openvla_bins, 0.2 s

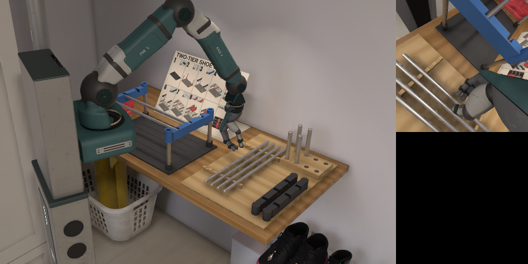R 147 51 1666, 44 90 4, -61 26 75, 18, tips 15 30 124, 24 63 125, 6 64 125. Base. Camera 929, 2 -88 -48

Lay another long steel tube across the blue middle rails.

128 137 133 128 127 129 48 128 128 128 128 128 128 128 128 128 128 128 128
